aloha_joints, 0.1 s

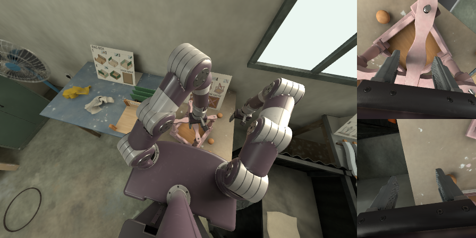R joints 14 63 3 91 1 22 -17, 485 -296 883, 0 1 -100, -3 100 1, 72. L joints -35 44 -7 129 13 17 44, 322 -11 989, -6 -4 -100, -38 93 -1, 62. Torso joints 820. Base. Camera 4 14 1675, 44 12 -89, 26 -97 0
[-0.608, 0.760, -0.125, 2.252, 0.233, 0.292, 0.768, 0.66, 0.247, 1.108, 0.056, 1.587, 0.009, 0.392, -0.291, 0.77, 0.820, 0.000, 0.000, 0.000]

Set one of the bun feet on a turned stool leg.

[-0.598, 0.660, -0.155, 2.278, 0.174, 0.394, 0.824, 0.66, 0.178, 1.141, 0.033, 1.514, 0.008, 0.455, -0.477, 0.77, 0.820, 0.000, 0.000, 0.000]
